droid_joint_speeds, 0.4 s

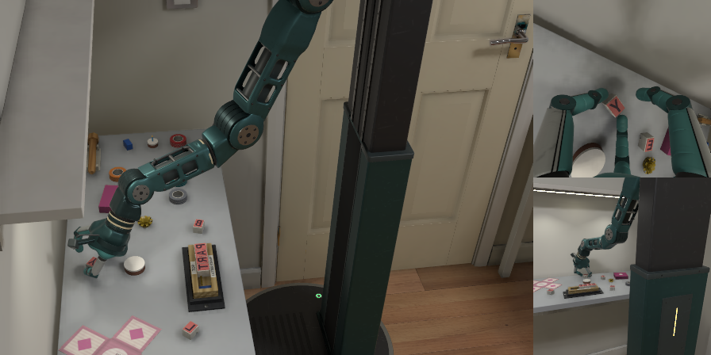R joints -20 21 58 13 -45 100, 581 129 33, 46 -34 -82, -19 -94 28, 48, tips 0 -32 153, 28 16 153, -27 16 152. Torso joints 796. Base. Camera 422 1397 1258, -15 -77 -62, -99 17 3

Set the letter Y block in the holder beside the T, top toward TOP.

[0.00, 0.00, -0.02, 0.00, 0.01, 0.00, 0.74, 0.000, 0.023, 0.000, 0.000, 0.000, 0.000, 0.018, -0.010, 0.000, 0.000, 0.000, 0.000, 0.000]
